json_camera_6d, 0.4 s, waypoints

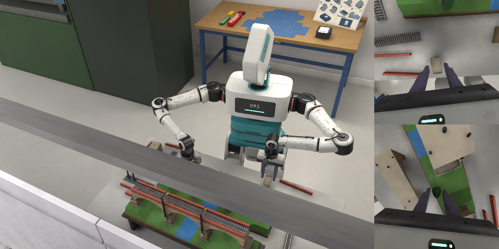R 15 292 1794, 7 77 63, -86 37 -35, 40. L 428 275 1753, 7 76 65, -92 -20 34, 49. Base. Camera 1444, -8 -76 -64
{"right": {"position": [0.015, 0.292, 1.794], "rotation": [0.504, 0.523, -0.688, -0.861, 0.366, -0.352], "gripper": 0.040}, "left": {"position": [0.428, 0.275, 1.753], "rotation": [-0.393, 0.618, -0.680, -0.916, -0.204, 0.345], "gripper": 0.049}, "base": [0.000, 0.000, 0.000]}

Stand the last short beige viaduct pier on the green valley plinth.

{"right": {"position": [0.013, 0.259, 1.764], "rotation": [0.503, 0.523, -0.688, -0.861, 0.366, -0.352], "gripper": 0.040}, "left": {"position": [0.431, 0.294, 1.769], "rotation": [-0.401, 0.617, -0.677, -0.913, -0.209, 0.350], "gripper": 0.049}, "base": [0.000, 0.000, 0.000]}
